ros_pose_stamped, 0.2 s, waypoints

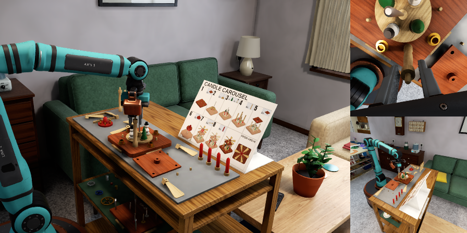R 501 -65 149, 0 0 -100, 75 -66 0, 30. Base. Camera -205 -1133 675, 61 70 -36, 77 -64 4
pose: {position: {x: 0.5011, y: -0.0646, z: 0.1487}, orientation: {x: -0.912, y: -0.411, z: 0.001, w: 0.000}}
gripper: {position: 0.0304}
base: {forward: 0.0000, left: 0.0000, turn_left: 0.000}

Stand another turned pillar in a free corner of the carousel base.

pose: {position: {x: 0.5005, y: -0.0649, z: 0.1481}, orientation: {x: -0.912, y: -0.410, z: -0.007, w: 0.002}}
base: {forward: 0.0001, left: 0.0001, turn_left: 0.000}
